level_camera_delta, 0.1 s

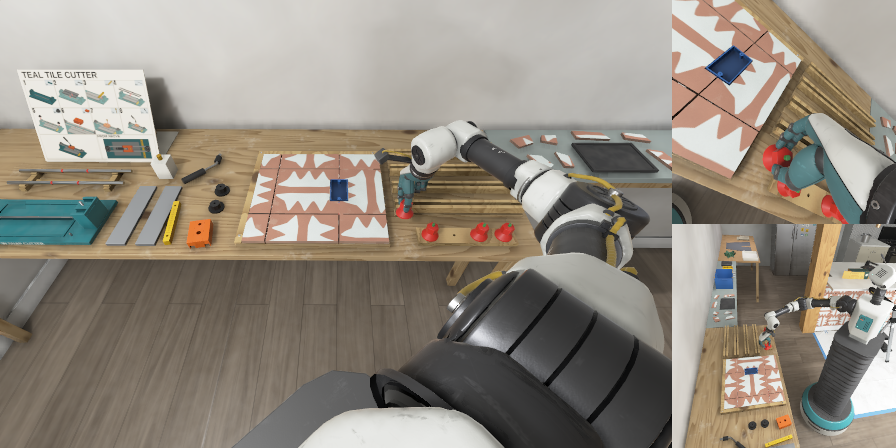R 186 610 580, -1 96 -27, 4 27 96, 23, tips 15 28 124, 24 65 125, 7 67 125, -10 43 56, -22 42 51. Base. Head -40 50. Camera 706, 0 77 64, 100 0 0

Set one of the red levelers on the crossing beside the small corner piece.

R503500499500500500485t500512497i500493498m500493497r500500500l501499501 B515512524
